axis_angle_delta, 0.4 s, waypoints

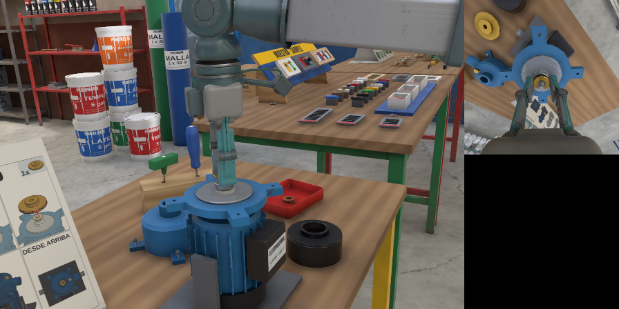R 820 167 226, 0 0 -100, -70 71 0, 28. Base. Camera 490 680 451, 50 -81 -31, -86 -51 -5

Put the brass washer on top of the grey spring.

rotation: 0.14 0.08 -0.99 0.2; gripper: 4.1
base: 0.0 0.0 0.0
